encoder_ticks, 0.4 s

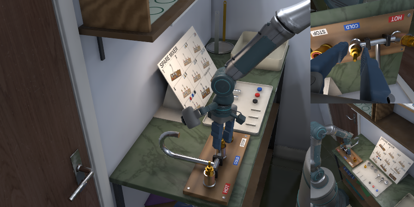R joints -42 17 122 7 37 32, 350 313 87, -1 9 -100, -8 99 9, 38. Torso joints 142. Base. Camera -363 1015 924, 70 -45 -55, -58 -81 -8
1570,2242,3441,2126,2473,2413,38,142,0,0,2048

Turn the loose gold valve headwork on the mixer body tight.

1580,2251,3427,2154,2541,1766,38,142,0,0,2048
